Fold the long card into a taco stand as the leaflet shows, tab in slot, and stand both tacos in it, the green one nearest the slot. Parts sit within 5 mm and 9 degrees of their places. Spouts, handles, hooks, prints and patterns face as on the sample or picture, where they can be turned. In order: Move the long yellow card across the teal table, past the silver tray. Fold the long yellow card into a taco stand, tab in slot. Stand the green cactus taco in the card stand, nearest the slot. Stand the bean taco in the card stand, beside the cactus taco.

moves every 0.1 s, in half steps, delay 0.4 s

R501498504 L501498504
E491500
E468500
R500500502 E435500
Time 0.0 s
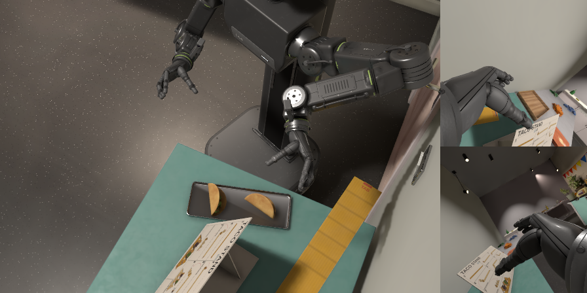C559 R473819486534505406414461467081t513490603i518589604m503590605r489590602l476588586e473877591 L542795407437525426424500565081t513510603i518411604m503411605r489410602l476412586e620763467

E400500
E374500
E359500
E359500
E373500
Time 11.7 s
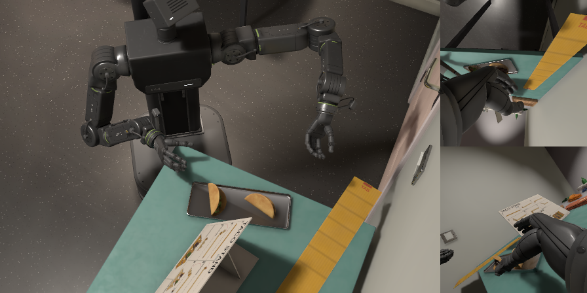C559 R476867462598505478482461410081t513490603i518589604m503590605r489590602l476588586e388926517 L581849453513502401559420506025t513479604i518441605m503441605r490441602l477440592e587850567

L508522488483500579500
L509524490481500577500
L512534492481500577500
L517542493483500579500
L519550493483500579500
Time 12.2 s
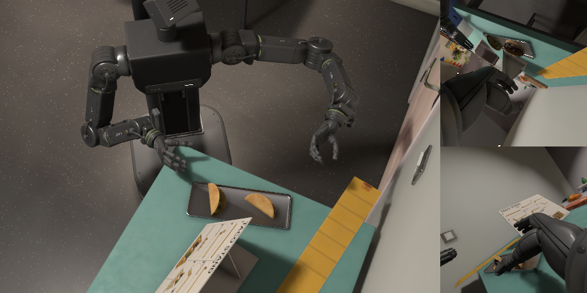C559 R476867462598505478482461410081t513490603i518589604m503590605r489590602l476588586e388926517 L583853450514497401593466514025t513479604i518441605m503441605r490441602l477440592e586870564

L521556495483502579500
L520558496483502579500
L520562496483502579500
L518572498483500579500
L517584499481500577500
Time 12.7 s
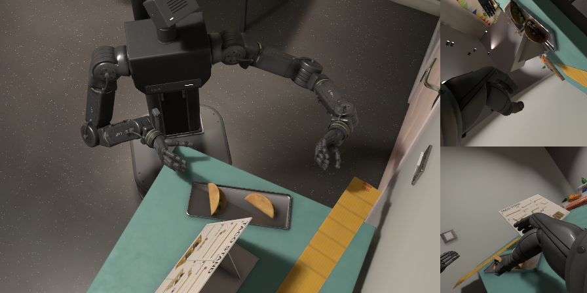C559 R476867462598505478482461410081t513490603i518589604m503590605r489590602l476588586e388926517 L586860448516493402596523514025t513479604i518441605m503441605r490441602l477440592e578892559

L514594499483502576500
L513596501483502576500
L510588501485502570500e415554466
L507576501488500562500e426540471
L506560500490500547500e444528476
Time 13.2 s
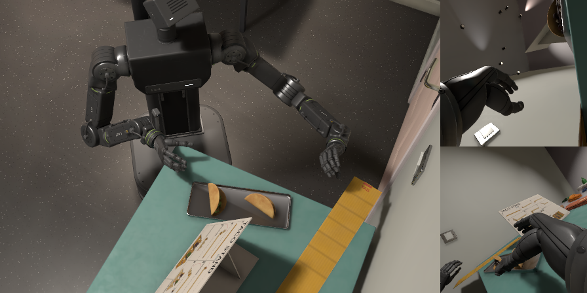C559 R476867462598505478482461410081t513490603i518589604m503590605r489590602l476588586e388926517 L591874447520491402568573507025t513479604i518441605m503441605r490441602l477440592e563911553

L504544501493500534500
L503526500495500520500
hold
L499502501
hold
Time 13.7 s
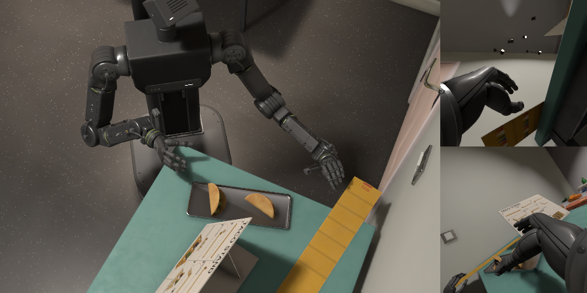C559 R476867462598505478482461410081t513490603i518589604m503590605r489590602l476588586e388926517 L593892447522491403527596497025t513479604i518441605m503441605r490441602l477440592e547921547

hold
hold
hold
L497496503
L497494503
hold
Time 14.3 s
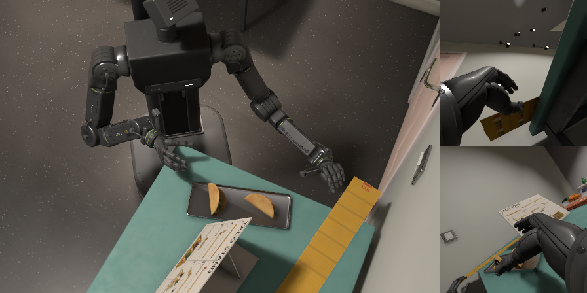C559 R476868462598505478482461410081t513490603i518589604m503590605r489590602l476588586e388926517 L594896447523491403518598496025t513479604i518441605m503441605r490441602l477440592e544923546

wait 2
L502498491
L507498480
L514496464
L520496454499500501500
L525496455
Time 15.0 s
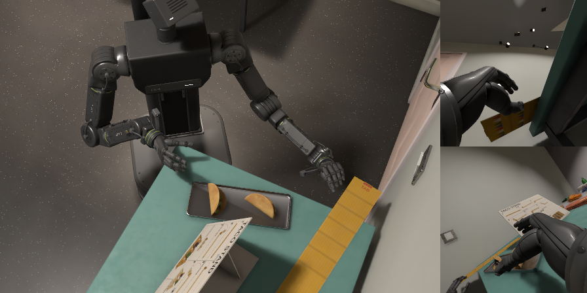C559 R476868462598505478482461410081t513490603i518589604m503590605r489590602l476588586e388926517 L594895447523491403518598496025t513479604i518441605m503441605r490441602l477440592e544923546

L526498462
L523496472
L517496481
L509496490
L504498496
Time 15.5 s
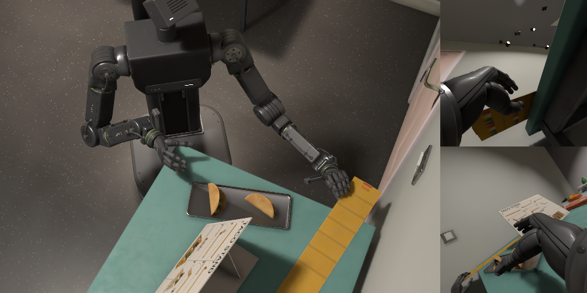C559 R476868462598505478482461410081t513490603i518589604m503590605r489590602l476588586e388926517 L598895439523491403518598495025t513479604i518441605m503441605r490441602l477440592e547919538

hold
hold
hold
Lt500496500i500504500m500504500r500505500l500505500
hold
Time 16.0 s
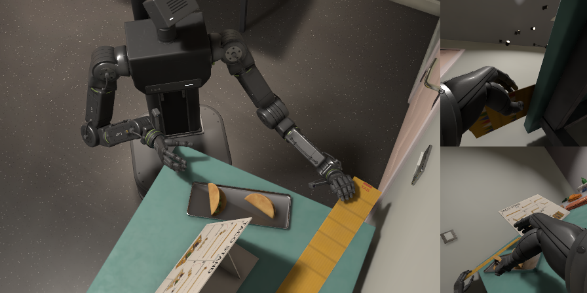C559 R476868462598505478482461410081t513490603i518589604m503590605r489590602l476588586e388926517 L601895435523491403518598495025t513479604i518441605m503441605r490441602l477440592e550916533

Li500504500m500504500r500505500l500505500
Lt500497500i500504500m500504500r500505500l500505500
Li500504500m500504500r500505500l500505500
Lt500497500i500505500m500504500r500505500l500505500
Lt500497500i500505500m500504500r500506500l500505500
Lt500497500i500505500m500505500r500506500l500505500
Lt500497500i500505500m500505500r500506500l500505500
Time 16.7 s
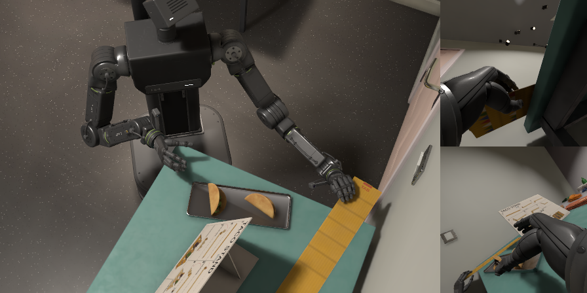C559 R476868462598505478482461410081t513490603i518589604m503590605r489590602l476588586e388926517 L601895435523491403518598495016t513475604i518446605m503446605r490447602l477446592e550915533

Lt500496500i500505500m500505500l500504500
Li500505500m500505500
Lt500496500m500504500
Lt499500500i500502499m500500499r500501500l500501500
Lt500492497i499506498m500501499r500504500l500504500
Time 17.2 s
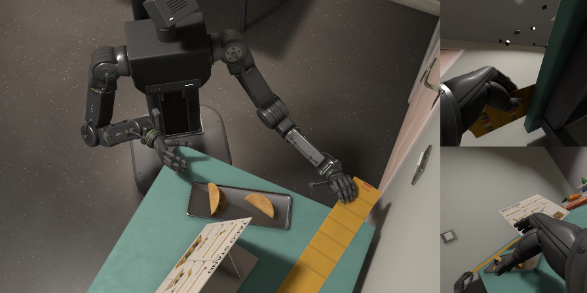C559 R476868462598505478482461410081t513490603i518589604m503590605r489590602l476588586e388926517 L601895435523491403518598495005t513471604i518454605m503453605r489456603l477454592e550915533

Lt502484493i499510496m500503498
Lt503479491i499513494m500505498
Li499513494r501504498
Lt502481491i498514494
L499498504r501504498
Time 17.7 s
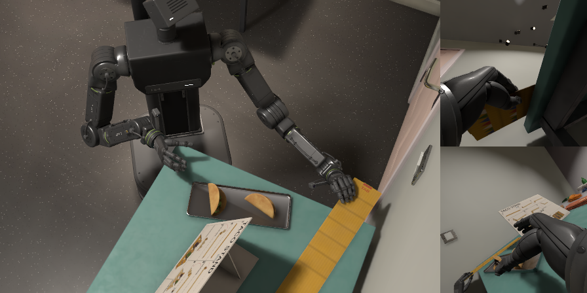C559 R476868462598505478482461410081t513490603i518589604m503590605r489590602l476588586e388926517 L601895435523491403518598495000t513468604i518456606m503457604r489459603l476457592e550915533

L502498510
L505498518
L507498525
L510498533
L511498542
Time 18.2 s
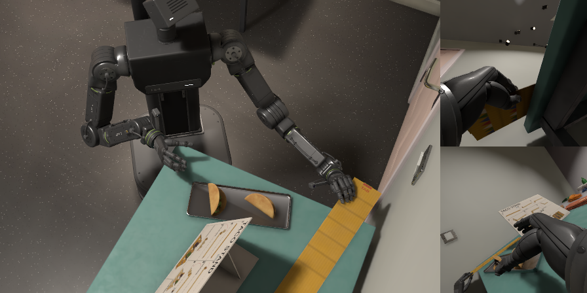C559 R476868462598505478482461410081t513490603i518589604m503590605r489590602l476588586e388926517 L601895435523491403518598495000t514466604i518457606m503459604r489461602l477460592e550915533

L514496547
L515498552
L515498552
L515498552t500481492m501504498
L515498549
